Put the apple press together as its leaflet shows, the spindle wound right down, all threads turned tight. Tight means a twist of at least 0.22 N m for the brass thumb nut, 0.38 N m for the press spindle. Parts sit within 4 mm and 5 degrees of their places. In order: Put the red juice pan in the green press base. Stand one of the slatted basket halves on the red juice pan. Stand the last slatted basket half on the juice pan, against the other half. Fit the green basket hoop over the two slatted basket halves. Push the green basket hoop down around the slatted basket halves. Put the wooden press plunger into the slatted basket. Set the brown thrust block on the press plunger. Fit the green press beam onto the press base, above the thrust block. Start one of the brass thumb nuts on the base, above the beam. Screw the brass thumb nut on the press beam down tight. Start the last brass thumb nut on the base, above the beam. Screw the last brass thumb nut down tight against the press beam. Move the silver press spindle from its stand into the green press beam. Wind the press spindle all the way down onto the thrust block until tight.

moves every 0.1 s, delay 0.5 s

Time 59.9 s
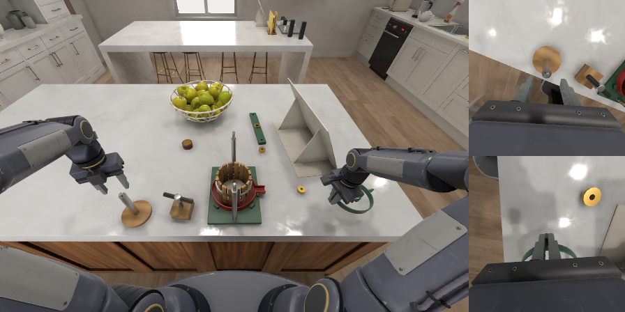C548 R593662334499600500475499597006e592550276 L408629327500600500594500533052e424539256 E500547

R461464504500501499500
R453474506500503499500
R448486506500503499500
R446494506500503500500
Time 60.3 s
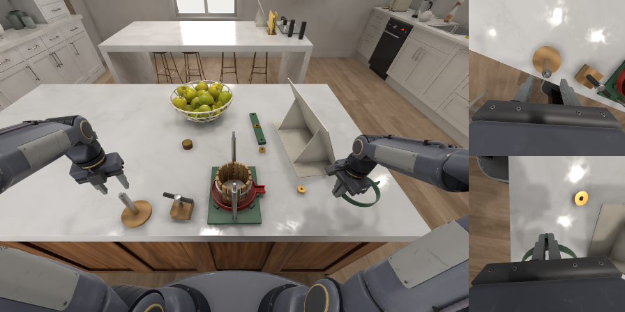C548 R592646335500600501475499597006e589545268 L408629327500600500594500533052e424539256 E500547

R444498506500503500500
R444499506500504500500
R444499507501504500500
R445499507501504500500
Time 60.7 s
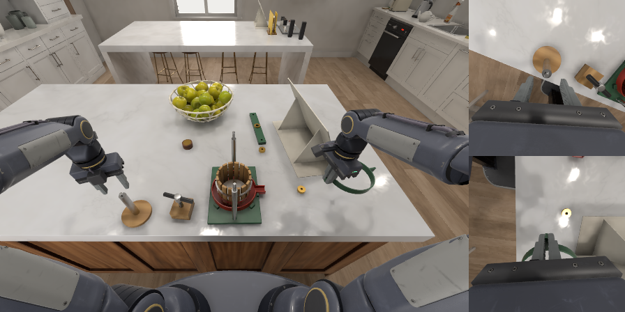C548 R575629337501600500477500597006e585542264 L408629327500600500594500533052e424539256 E500547

R445499506500504499500
R445499506500503499500
R446499507501503500500
R445500506501504500500
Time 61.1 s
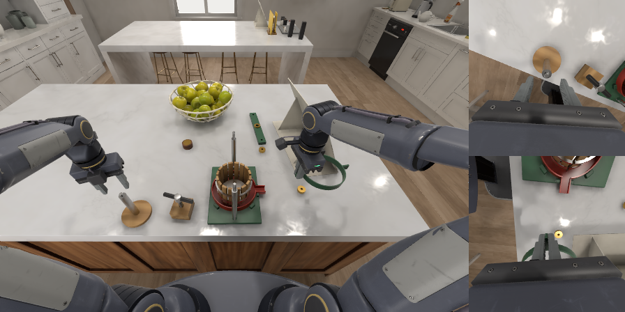C548 R551628340501600500483500598006e581543272 L408629327500600500594500533052e424539256 E500547

R444500506500504500500
R445499507500503500500
R446499507501503500500e465514525
R447500506501503499500e463516522
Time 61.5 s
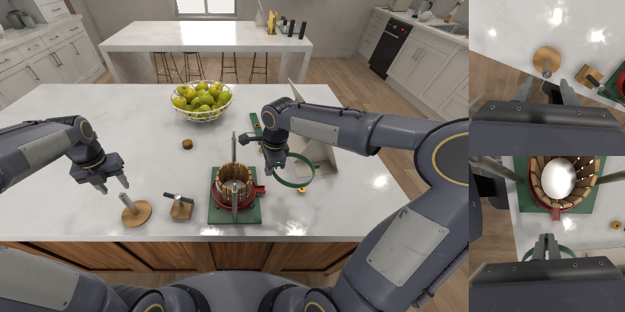C548 R527628343502600500488500599006e573546285 L408629327500600500594500533052e424539256 E500547

R454503505500502499500e463516517
R462507504500502500500
R478511502
R494512500
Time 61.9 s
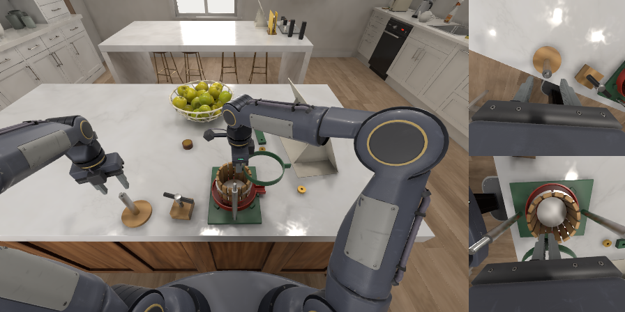C548 R502629346501600500494500600006e559550296 L408629326500600500594500533052e424539256 E500547

R502508499 L502499499
hold
hold
R501498499
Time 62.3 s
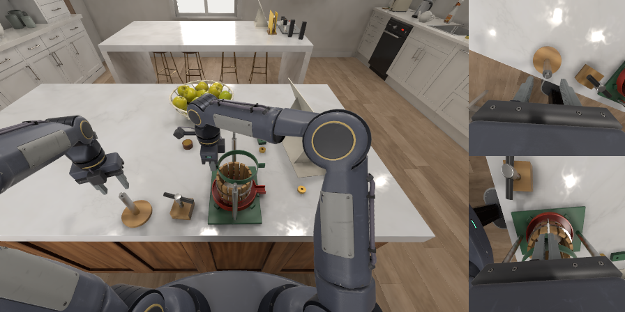C548 R482630349502600500498500600006e544557304 L409630326500600500594500533052e424539256 E500547

hold
R502501499500500501500
R504504499500500502500
R505504500500500503500
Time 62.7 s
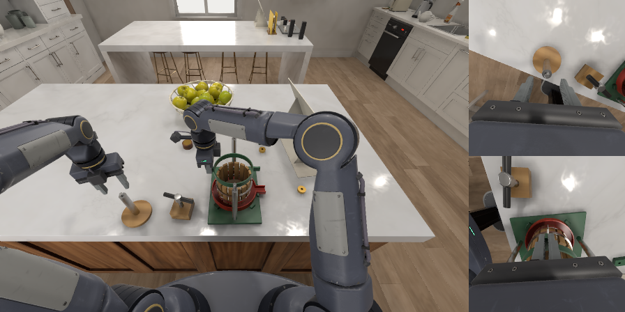C548 R480634349501600500498500600006e542558305 L409630326500600500594500533052e424539256 E500547

R503504500500500503500
R503505499500500502500
R502506498
R500504499
R499503499
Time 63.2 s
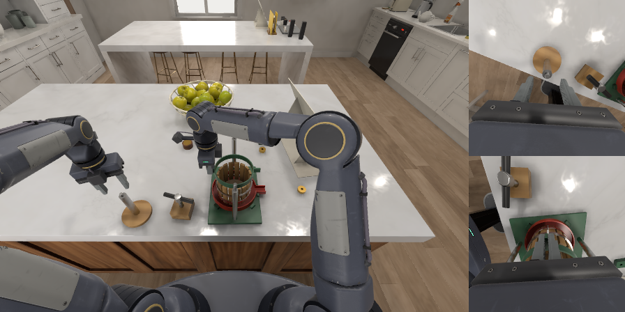C548 R480636349499600500498500600006e543558306 L409630326500600500594500533052e424539256 E500547

R499504499500500498500
R500506499500500497500
R501505499500500497500
R501504499500500498500
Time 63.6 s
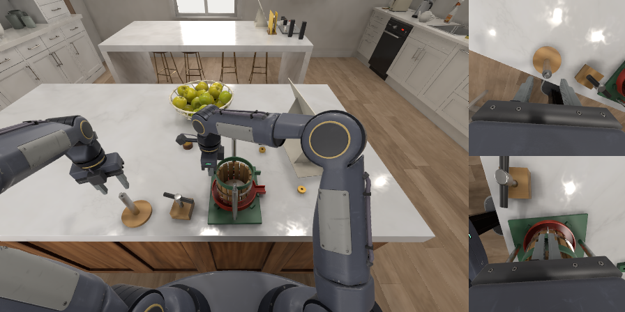C548 R481639349495600500498500600006e546558306 L409630326500600500594500533052e424539256 E500547

hold
hold
hold
R501505499
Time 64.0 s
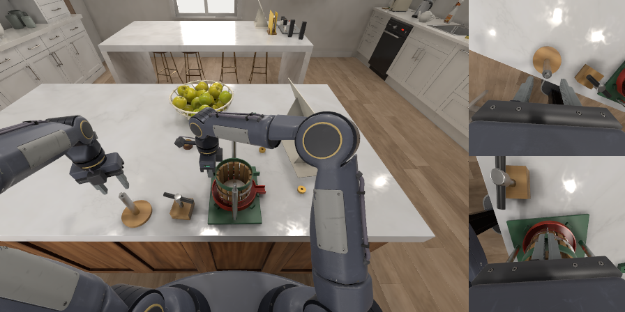C548 R480641349499600500498500600006e543559307 L409630326500600500594500533052e424539256 E500547

R501510499
R501512499
R502512499
R502513499
R502514499
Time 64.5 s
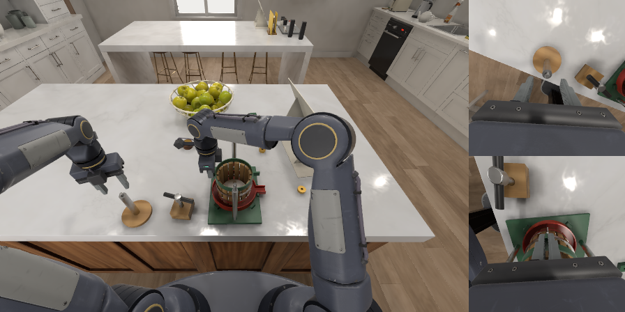C548 R480642350500600500498500600006e542560308 L409630327500600500594500533052e424539256 E500547

R502513499
R502511499
R502509499
hold
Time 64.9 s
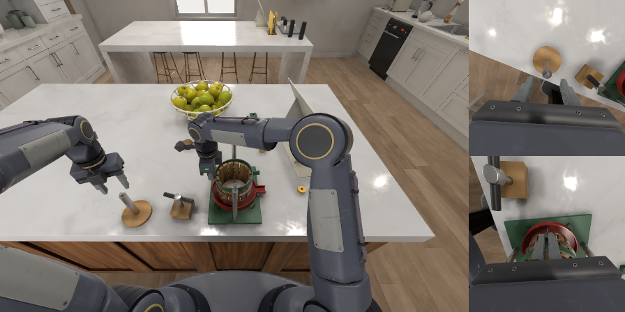C548 R480645350500600500498500600006e542561309 L409630327500600500594500533052e424539256 E500547

hold
hold
R502503498
R502500498
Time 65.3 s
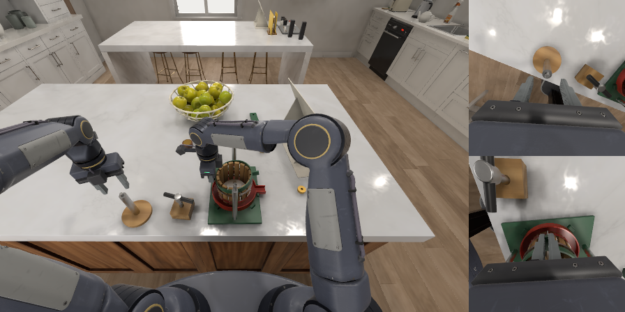C548 R480649350500600500498500600006e541562310 L409630327500600500594500533052e424539256 E500547

R502499498500500500500
hold
hold
hold
